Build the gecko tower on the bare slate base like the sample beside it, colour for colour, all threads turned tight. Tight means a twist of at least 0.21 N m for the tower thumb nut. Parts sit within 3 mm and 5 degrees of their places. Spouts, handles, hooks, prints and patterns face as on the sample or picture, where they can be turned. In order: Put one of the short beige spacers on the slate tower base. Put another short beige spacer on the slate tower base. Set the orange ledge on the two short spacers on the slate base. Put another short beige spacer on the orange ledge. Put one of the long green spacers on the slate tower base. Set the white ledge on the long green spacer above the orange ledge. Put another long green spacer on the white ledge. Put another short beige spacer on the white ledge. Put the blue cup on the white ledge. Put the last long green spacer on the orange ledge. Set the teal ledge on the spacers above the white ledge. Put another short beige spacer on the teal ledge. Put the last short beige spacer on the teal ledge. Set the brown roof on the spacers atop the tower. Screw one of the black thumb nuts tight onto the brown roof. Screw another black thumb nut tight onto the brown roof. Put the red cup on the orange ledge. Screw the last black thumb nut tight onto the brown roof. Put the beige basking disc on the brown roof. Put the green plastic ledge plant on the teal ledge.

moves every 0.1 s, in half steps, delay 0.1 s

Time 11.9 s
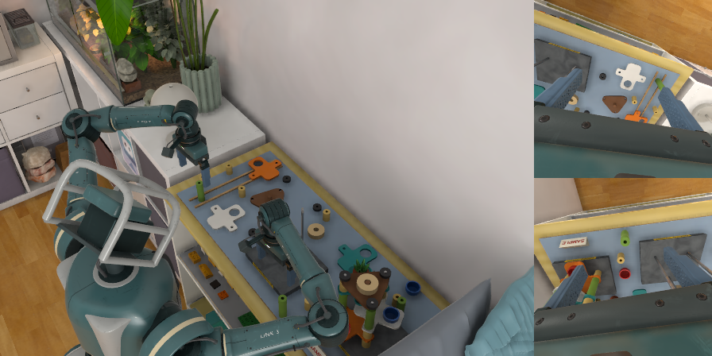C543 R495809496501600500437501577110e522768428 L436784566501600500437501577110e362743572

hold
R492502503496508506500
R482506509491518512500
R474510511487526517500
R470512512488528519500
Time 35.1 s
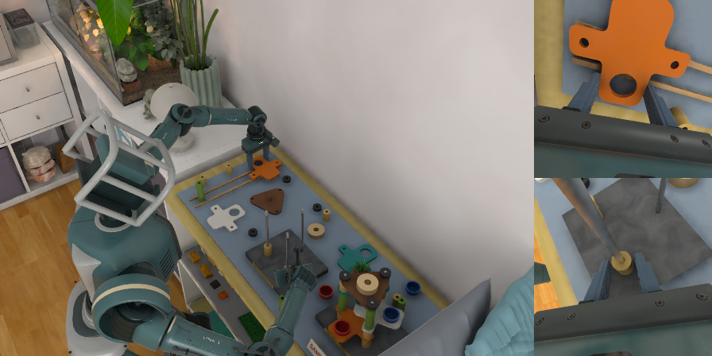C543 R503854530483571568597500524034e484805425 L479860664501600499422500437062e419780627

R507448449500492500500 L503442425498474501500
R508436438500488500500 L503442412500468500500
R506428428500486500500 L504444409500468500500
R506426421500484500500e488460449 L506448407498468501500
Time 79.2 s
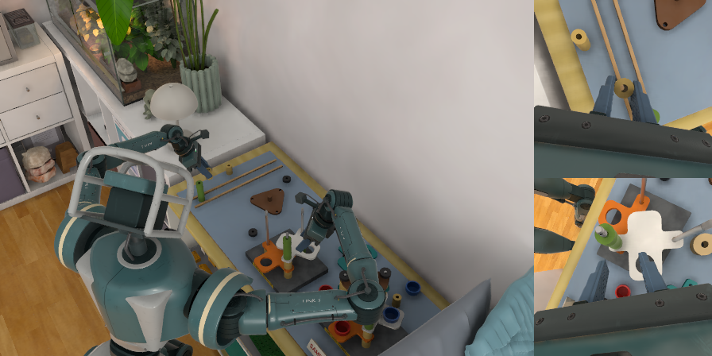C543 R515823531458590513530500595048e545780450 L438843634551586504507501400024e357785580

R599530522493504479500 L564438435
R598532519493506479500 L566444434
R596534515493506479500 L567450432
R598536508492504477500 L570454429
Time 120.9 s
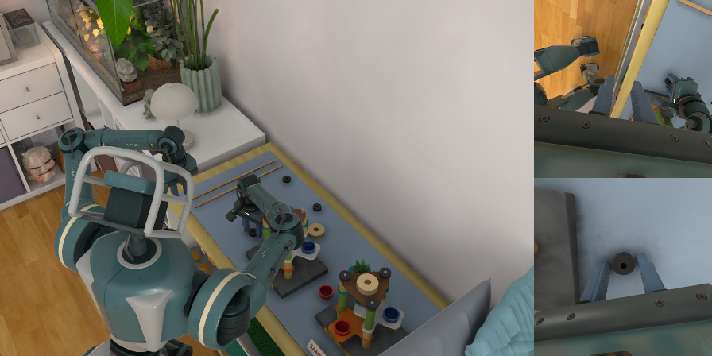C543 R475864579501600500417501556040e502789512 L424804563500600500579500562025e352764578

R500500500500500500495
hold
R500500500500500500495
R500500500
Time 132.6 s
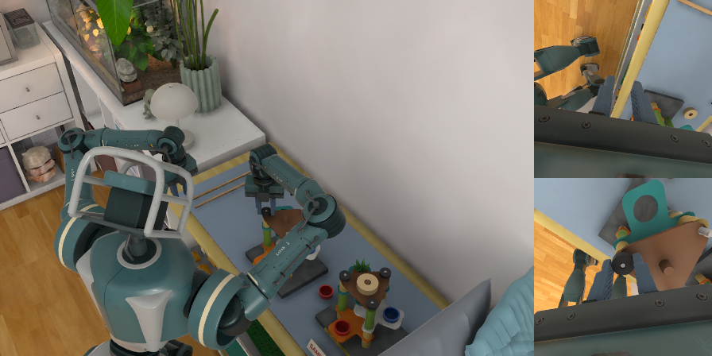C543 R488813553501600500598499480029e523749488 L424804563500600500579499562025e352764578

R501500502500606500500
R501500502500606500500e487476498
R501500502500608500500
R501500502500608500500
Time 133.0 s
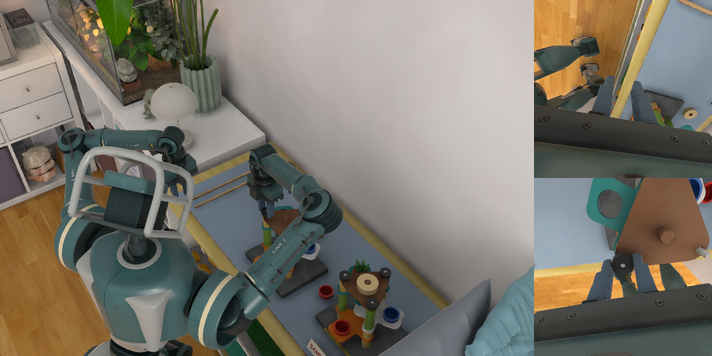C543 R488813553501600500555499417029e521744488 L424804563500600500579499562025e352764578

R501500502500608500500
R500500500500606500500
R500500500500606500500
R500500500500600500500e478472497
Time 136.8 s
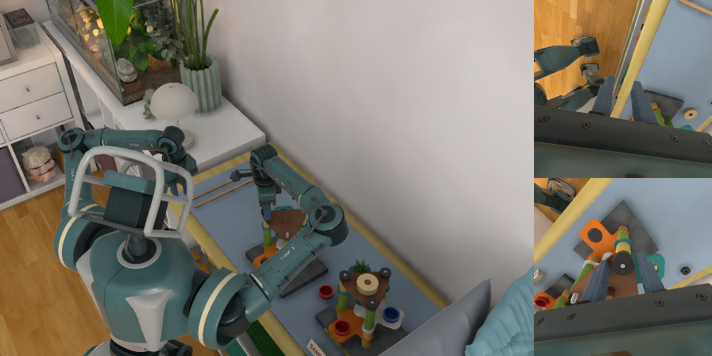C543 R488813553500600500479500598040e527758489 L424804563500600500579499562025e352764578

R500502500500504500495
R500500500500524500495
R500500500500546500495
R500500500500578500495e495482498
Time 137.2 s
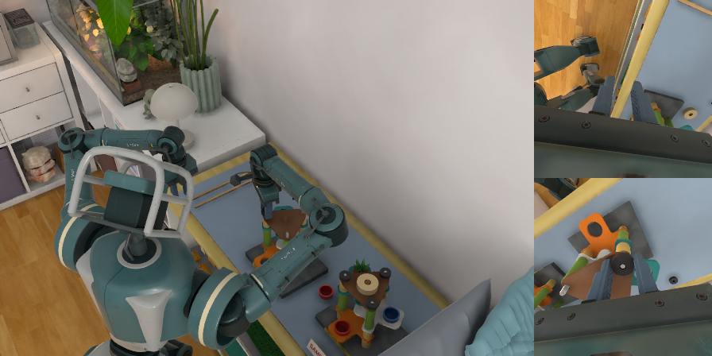C543 R488813553500600500471500596030e527759489 L424804563500600500579500562025e352764578

R500500500500598500500
R500500500500604500495
R500500500500604500504
R500500500500606500500
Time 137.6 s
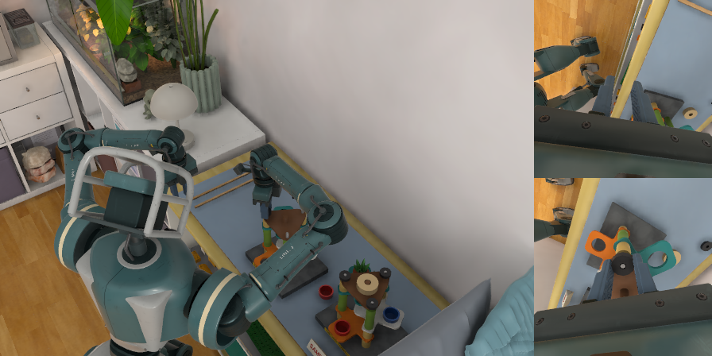C543 R488813553500600500535500594028e526755489 L424804563500600500579499562025e352764578

R500500500500606500500
R501500502500606500500e491480499
R501500502500604500500
R501500502500604500500
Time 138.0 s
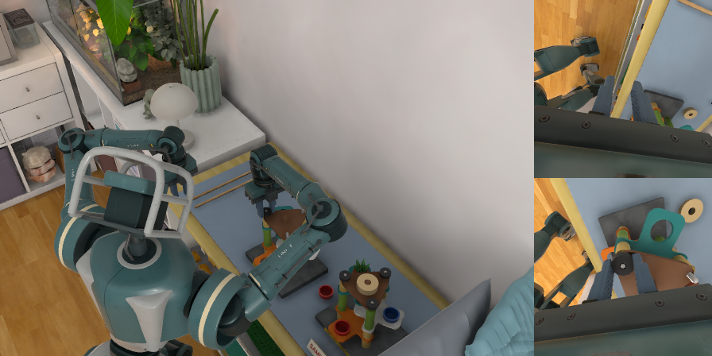C543 R488813553500600500591500542028e525752488 L424804563500600500579499562025e352764578

R501500502500606500500
R501500502500606500500
R501500502500606500500e489476500
R501500502500606500500
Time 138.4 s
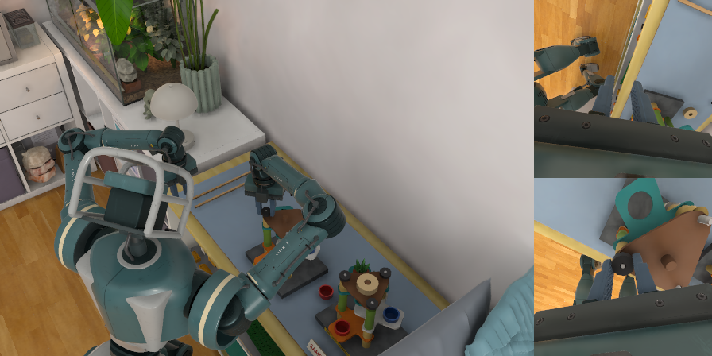C543 R488813553501600500594499467028e523749488 L424804563500600500579499562025e352764578

R501500502500604500500
R501500502500604500500
R501500502500604500500
R503500501500606500500e482474498
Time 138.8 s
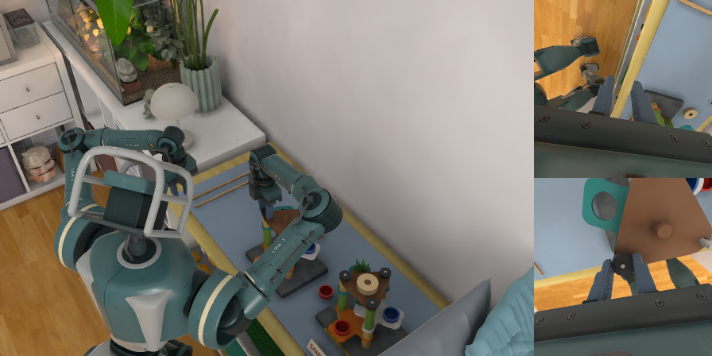C543 R488813553501600500545500411028e521744488 L424804563500600500579499562025e352764578

R503500501500606500500
R503500501500604500500
R502500499500582500500
R502500499500542500500
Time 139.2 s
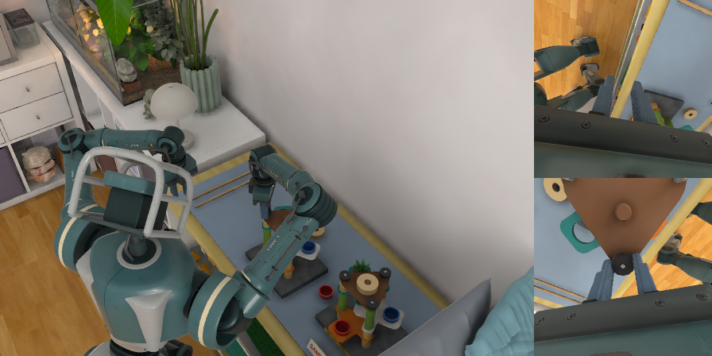C543 R488813553500600500469500405028e517739488 L424804563500600500579499562025e352764578

hold
hold
R502500499500498500512
hold
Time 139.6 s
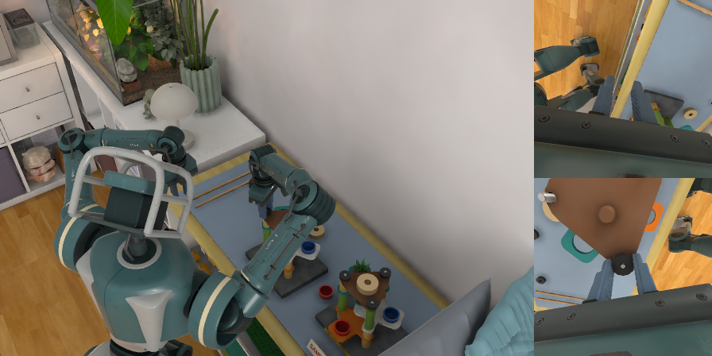C543 R488813553500600500452500412028e516738487 L424804563500600500579499562025e352764578

R500500500
hold
R498500501500494500500
R500500500500458500500
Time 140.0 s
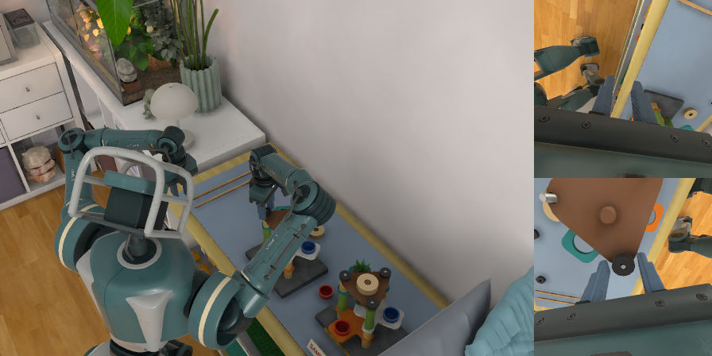C543 R488813553500600500453500412040e517738487 L424804563500600500579499562025e352764578

R500500500500420500500
R500500500500402500500
R500500500500398500500
R500500500500398500500
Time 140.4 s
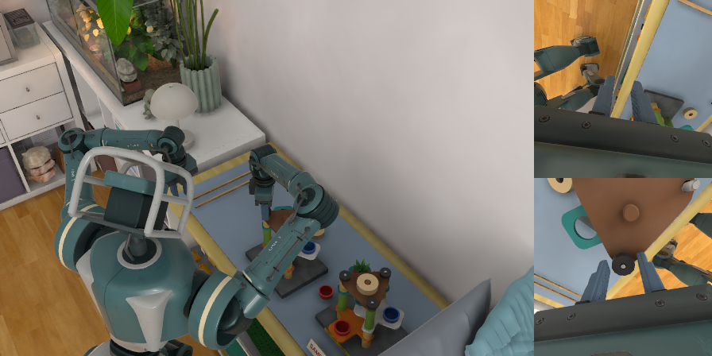C543 R488813553501600500499500400040e519741488 L424804563500600500579499562025e352764578

R500500500500398500500e511518500
R500500500500398500500
R500500500500398500500
R500500500500398500500
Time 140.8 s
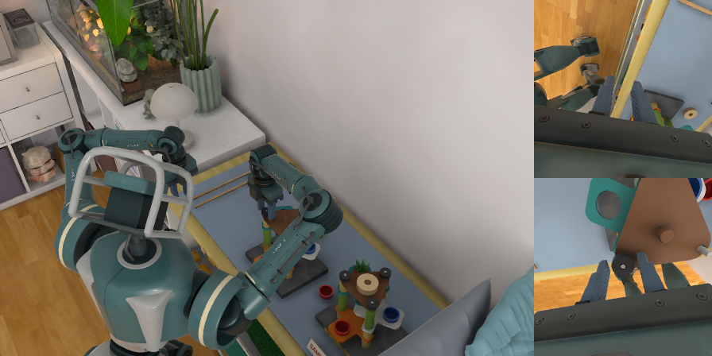C543 R488813553501600500568499426040e522746488 L424804563500600500579499562025e352764578

R500500500500398500500
R500500500500398500500e507514502
R500500500500398500500
R500500500500398500500
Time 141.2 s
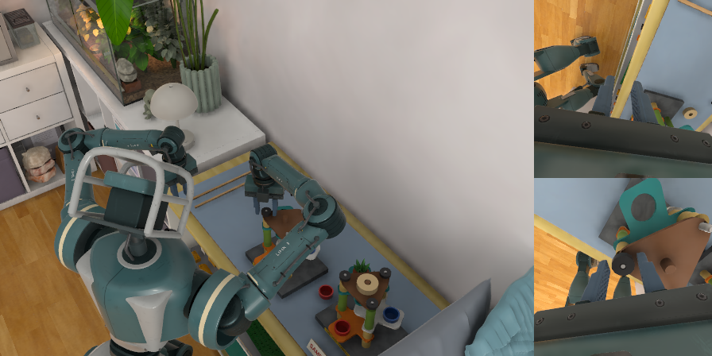C543 R488813553501600500600499493040e524750488 L424804563500600500579499562025e352764578

R500502500500398500500
R500500500500398500500
R500500500500398500500e504512501
R500500500500398500500
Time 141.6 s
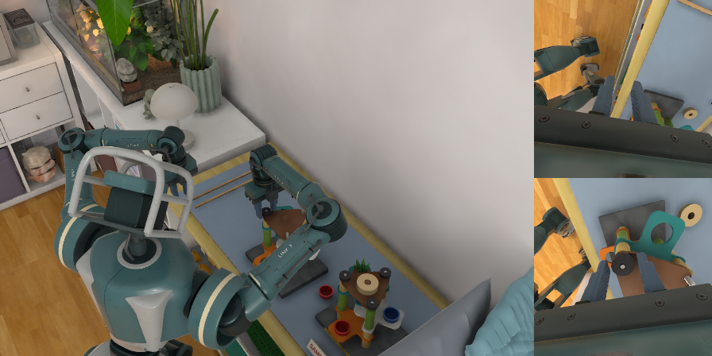C543 R488813553501600500577500563040e525754489 L424804563500600500579500562025e352764578

R500500500500398500500
R500500500498398501500
R500500500500406500495
R500502500500444500500
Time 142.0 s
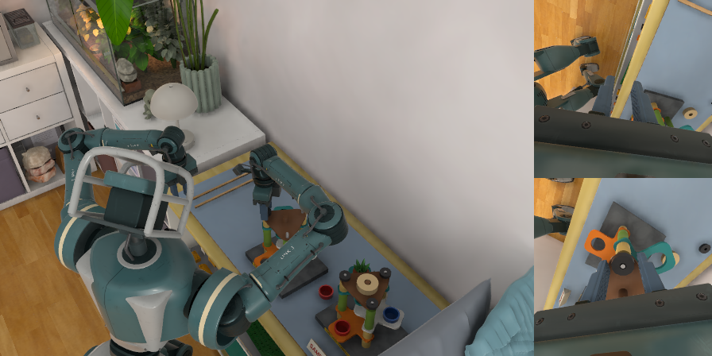C543 R488813553501600500513500599040e526757489 L424804563500600500579500562025e352764578

R500500500500486500495
R500500500500516500495
R500500500500534500495e497488499
R500500500500562500495
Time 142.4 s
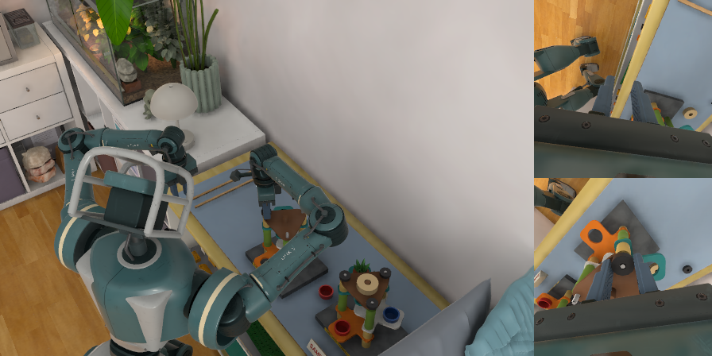C543 R488813553501600500494500600030e527758489 L424804563500600500579499562025e352764578

R500500500500588500500
R500500500500600500495
R500500500500602500500
R500500500500604500504e493480498
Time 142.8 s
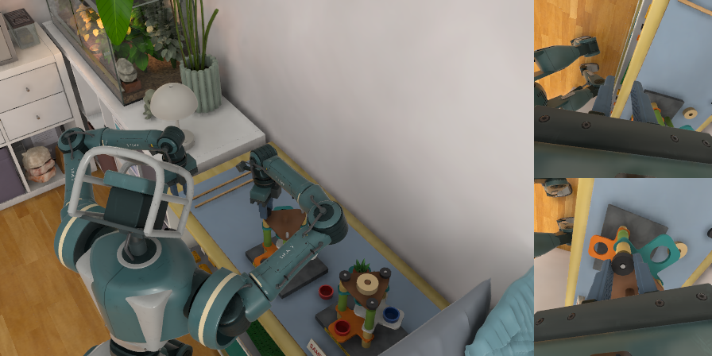C543 R488813553501600500549500587029e526755489 L424804563500600500579499562025e352764578

R500500500500604500500
R500500500500604500500
R500500500500604500500
R501500502500604500500
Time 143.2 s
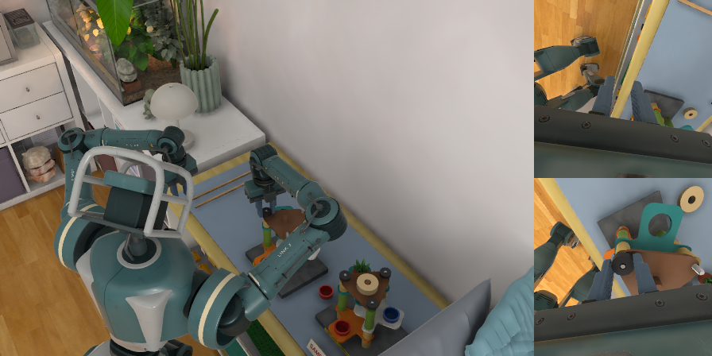C543 R488813553500600500596500529029e525752488 L424804563500600500579500562025e352764578

R501500502500604500500e489476498
R501500502500604500500
R501500502500604500500
R501500502500604500500
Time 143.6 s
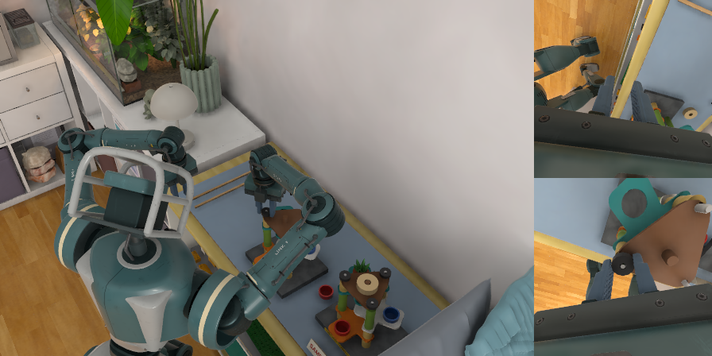C543 R488813553500600500589500455029e523748488 L424804563500600500579499562025e352764578

R501500502500604500500
R500500500500604500500
R500500500500604500500
R500500500500604500500e483474500
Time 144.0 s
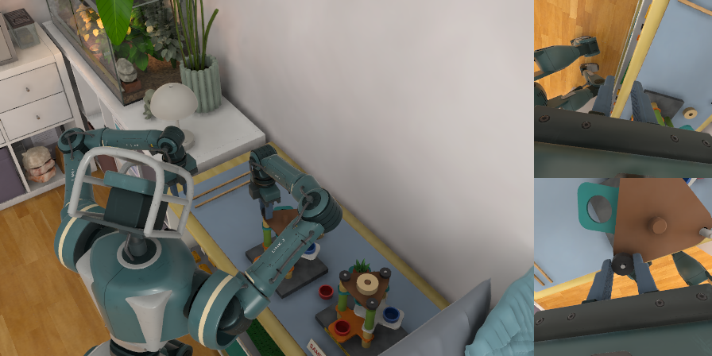C543 R488813553500600500533500406029e521744488 L424804563500600500579499562025e352764578

R500500500500604500500
R500500500500604500500
R500500500500596500500
R500500500500560500500
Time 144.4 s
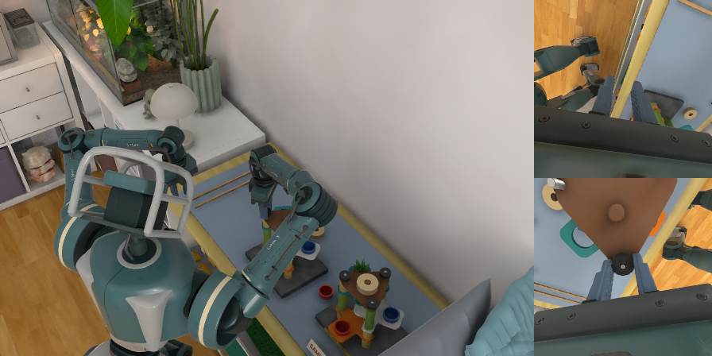C543 R488813553500600500458500409029e517739487 L424804563500600500579499562025e352764578

hold
R500500500500504500500
hold
hold
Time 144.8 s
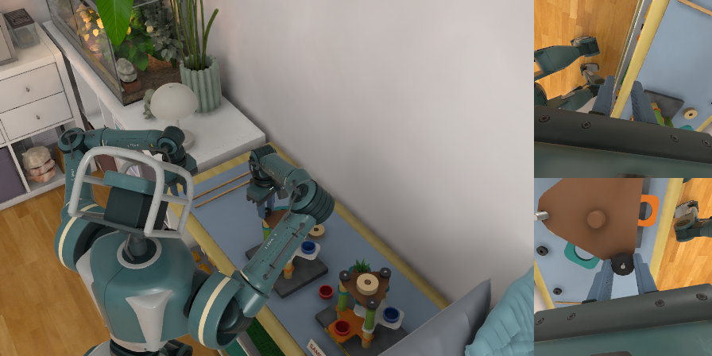C543 R488813553500600500435500424029e516737487 L424804563500600500579500562025e352764578

R500500500500500500511
hold
hold
hold
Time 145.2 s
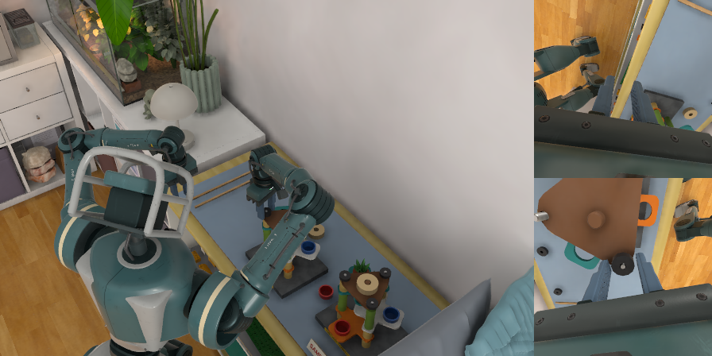C543 R488813553500600500435500424040e516737487 L424804563500600500579499562025e352764578

R500500500500492500500
R500500500500454500500
R500500500500416500500
R502500499500396500500
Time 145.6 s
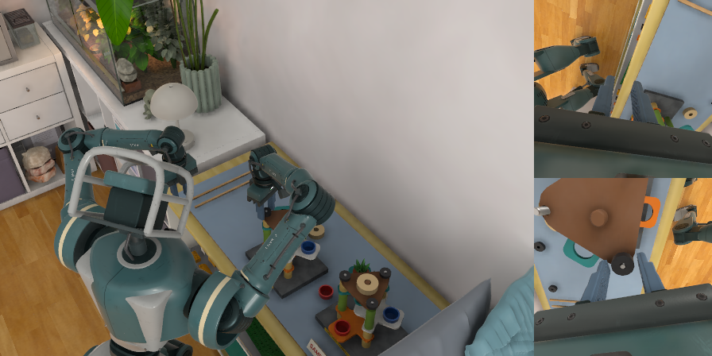C543 R488813553500600500446500416040e517738487 L424804563500600500579499562025e352764578

R503500501500394500500
R500502500500392500500e511520502
R500500500500392500500
R500500500500392500500
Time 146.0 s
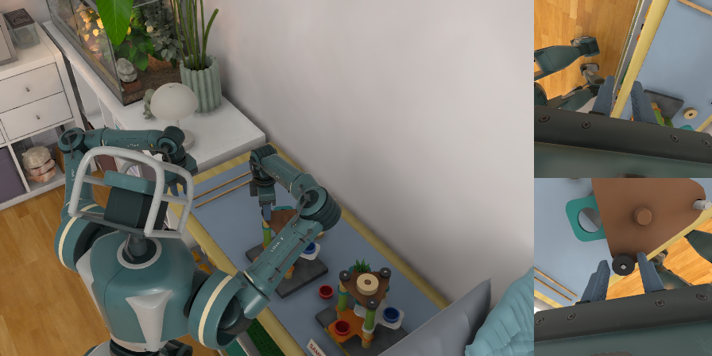C543 R488814553500600500521500402040e520743488 L424804563500600500579499562025e352764578

R500500500500394500500
R500500500500392500500
R500500500500392500500
R500500500500392500500e509518501
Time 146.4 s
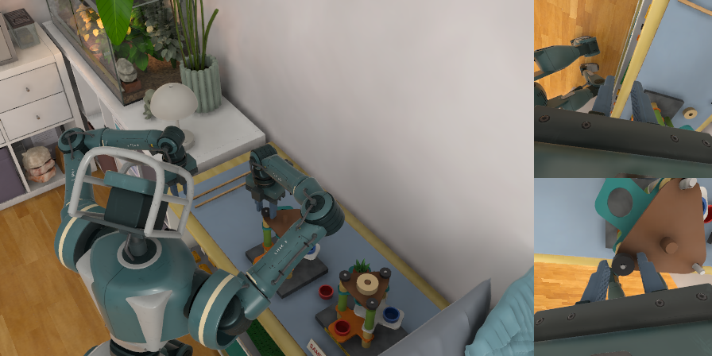C543 R488813553500600500584499446040e523748488 L424804563500600500579499562025e352764578

R500500500500392500500
R500500500500392500500
R500502500500392500500
R500500500501392502500e504512501
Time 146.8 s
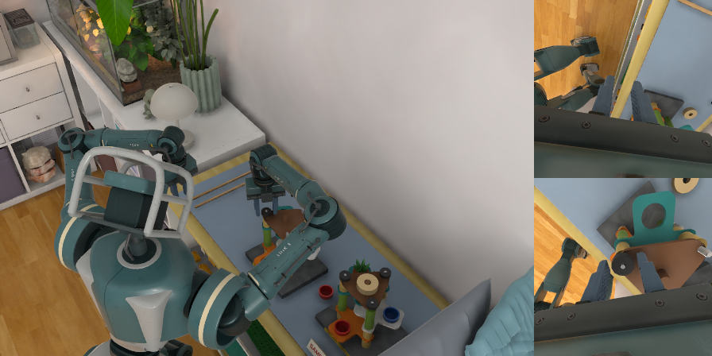C543 R488813553501600500597499523040e525752489 L424804563500600500579499562025e352764578

R500500500500394500500
R500500500500394500500
R500500500500392500500
R500500500500392500500
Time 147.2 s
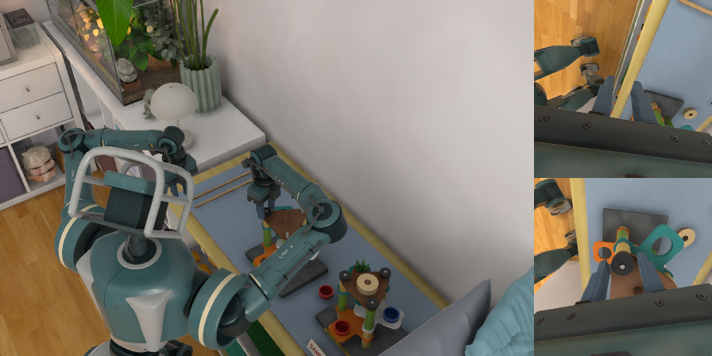C543 R488813553501600500552500585040e526755489 L424804563500600500579499562025e352764578

R500500500500392500500
R500502500500392500500e503510501
R500500500500392500500
R500500500500392500500
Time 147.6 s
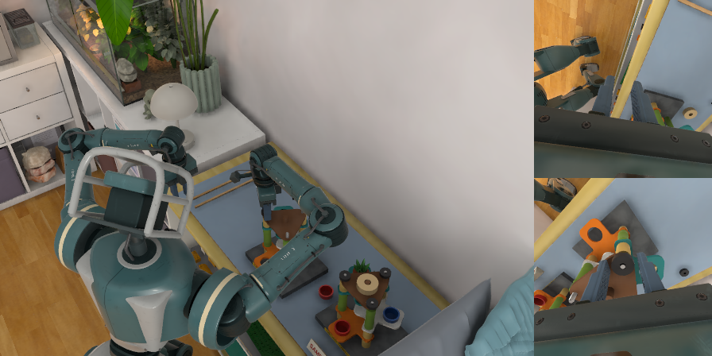C543 R488813553501600500476500597040e527759489 L424804563500600500579499562025e352764578

R500500500500402500495
R500500500500440500500
R500500500500484500495
R500500500500516500495
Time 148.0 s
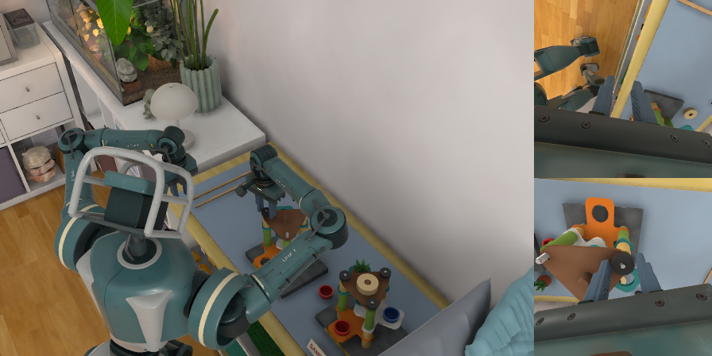C543 R488813553501600500422500562035e527761490 L424804563500600500579499562025e352764578

R500500500500534500495
R500500500500564500495e497486499
R500500500500592500500
R500500500500606500495
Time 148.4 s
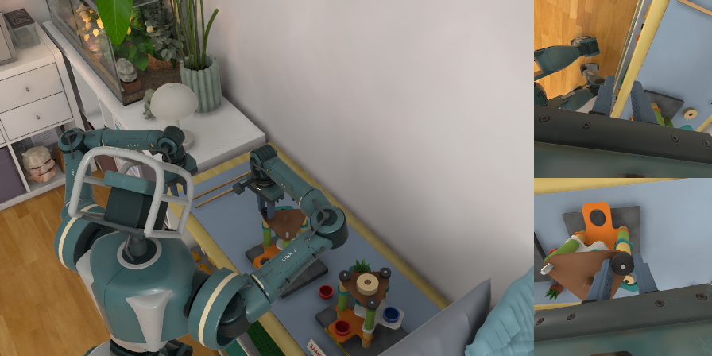C543 R488813553501600500440500580029e527760489 L424804563500600500579499562025e352764578

R500500500500610500500
R500500500500610500504
R500500500500610500500e495482498
R500500500500610500500
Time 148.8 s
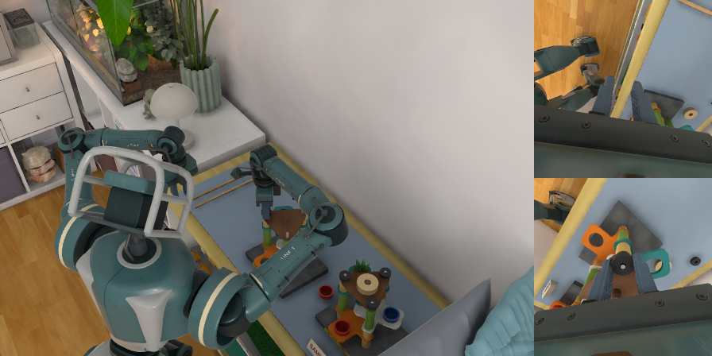C543 R488814553501600500515500599029e527758489 L424804563500600500579500562025e352764578

R500500500500610500500
R500500500500610500500
R500500500500610500500e493480498
R500500500500610500500
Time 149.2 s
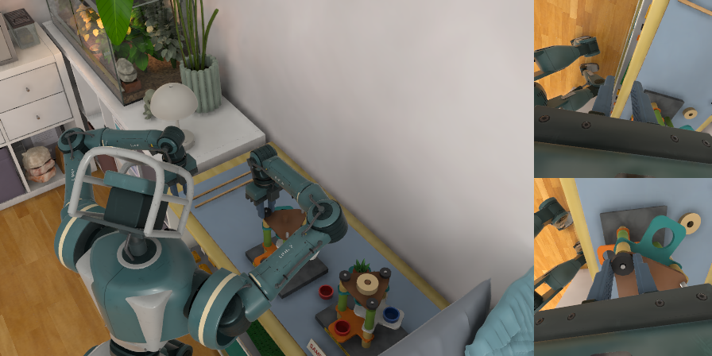C543 R488814553501600500582500557029e526754489 L424804563500600500579500562025e352764578

R501500502500610500500
R501500502500608500500
R501500502500610500500e490478497
R501500502500610500500
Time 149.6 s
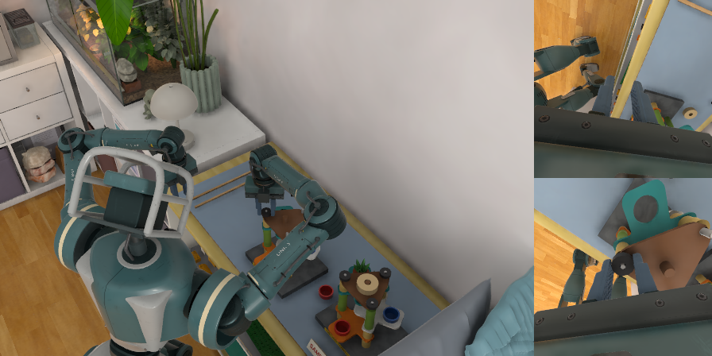C543 R488814553501600500598499480029e524750488 L424804563500600500579499562025e352764578

R500500500500606500500
R501500502500586500500
R501500502500562500500
R501500502500542500500
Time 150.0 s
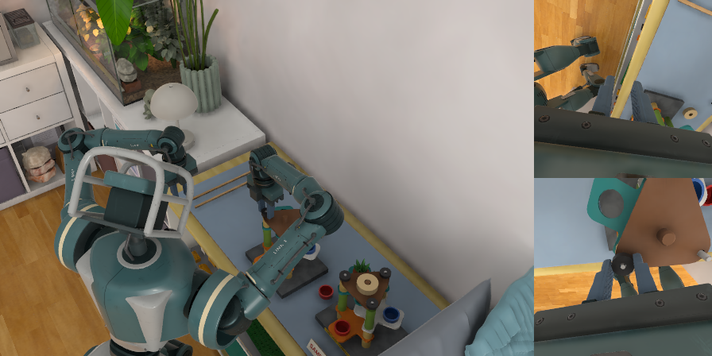C543 R488814553501600500561499420029e522746488 L424804563500600500579500562025e352764578

R501500502500526500500
R500500500500516500500
hold
hold
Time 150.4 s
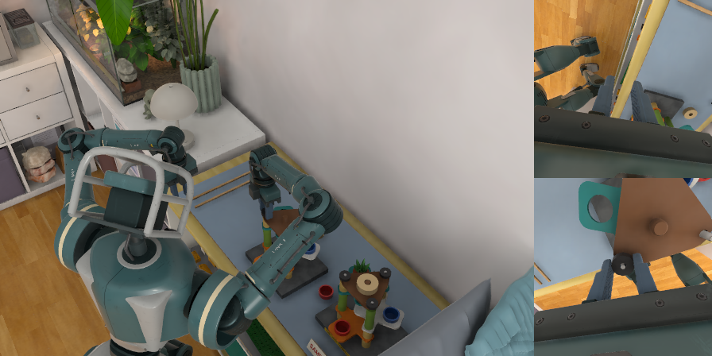C543 R488814553501600500544500410029e522745488 L424804563500600500579499562025e352764578

R501500502500504500511
hold
hold
hold
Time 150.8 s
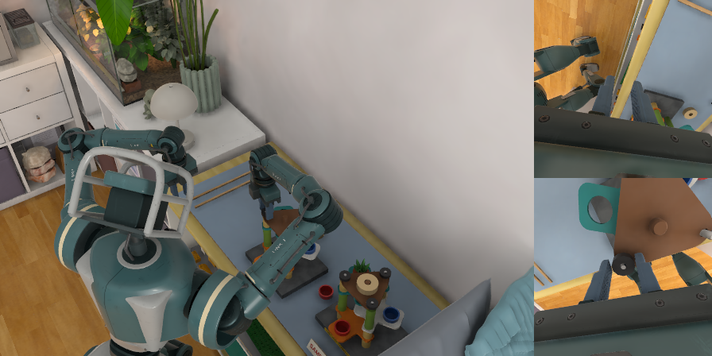C543 R488814554501600500542500409039e521745488 L424804563500600500579499562025e352764578

hold
hold
R500486500503494497500
R502474499506488492500
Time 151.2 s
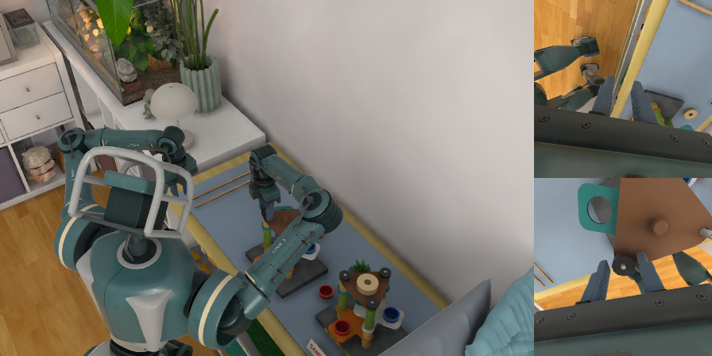C543 R488813554501600500542500409040e521745488 L424804563500600500579500562025e352764578

R503472501507482485500e487470492
R503478503510476480500
R504482505514474478500
R504482505515474478500
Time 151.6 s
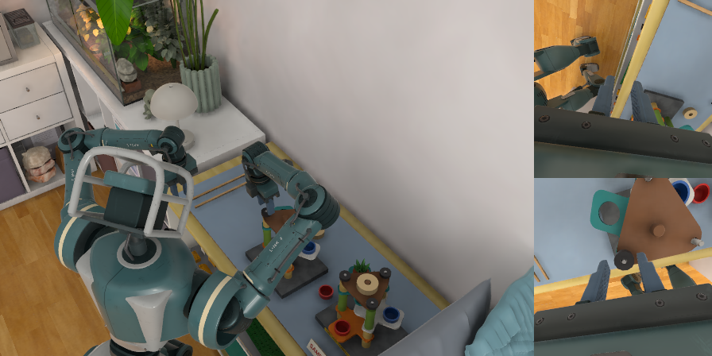C543 R489808554512599508555500416040e519740486 L424804563500600500579499562025e352764578

R504482505516474480500
R502482506517474481500
R505480507517474481500
R505480507519474483500
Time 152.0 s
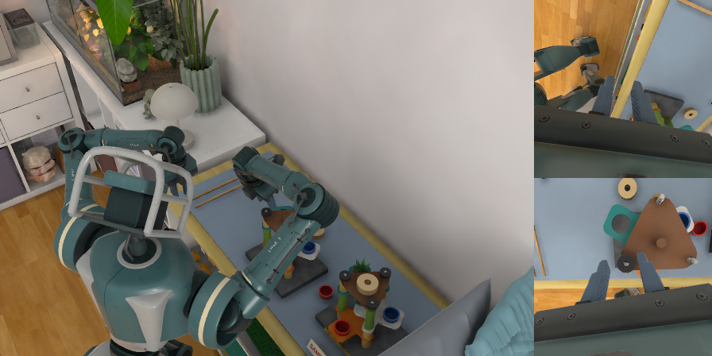C543 R489804555524594523570500429040e518736483 L424804563500600500579500562025e352764578

R504482505520474485500
R504484505518476485500
R501488504511484490500
hold
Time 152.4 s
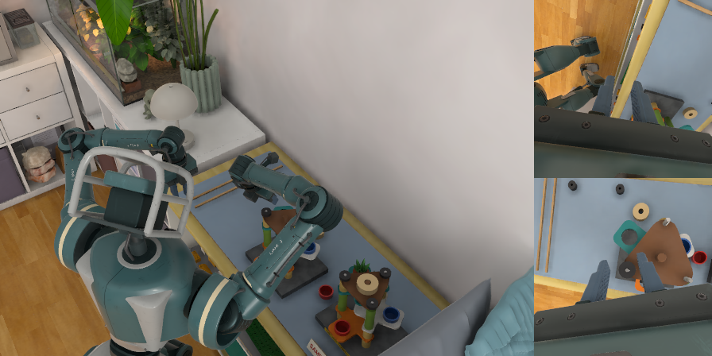C543 R490800556529587540582500442040e520733478 L424804563500600500579500562025e352764578

hold
hold
B500500498
B500502493
B499504485
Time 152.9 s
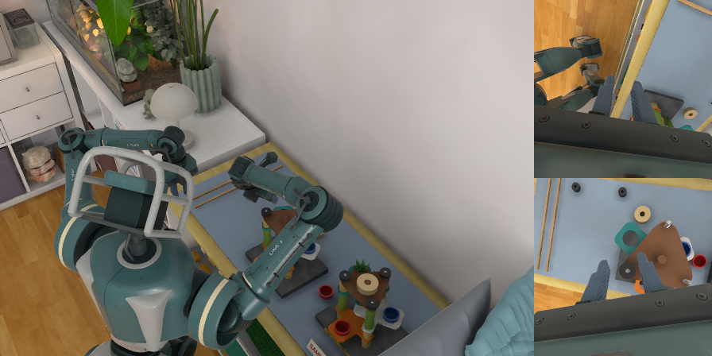C543 R490800556529586541582499443040e520733478 L424804563500600500579499562025e352764578

B499506476
B498507468
B498509460
B498511452
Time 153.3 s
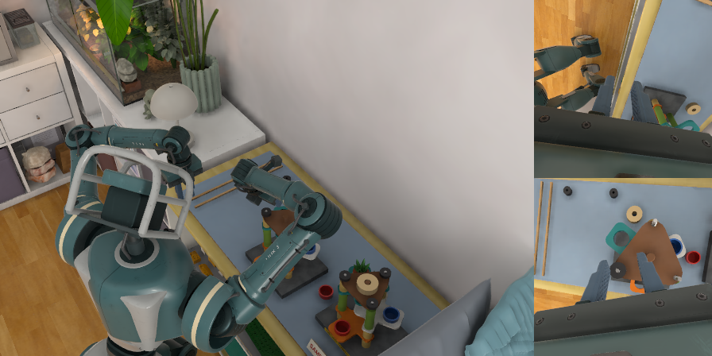C543 R494800552532587539578499438040e518733471 L428804563500600500583499556025e358764583

R500500500 B498513445
B498515440
B498516435
B498517430
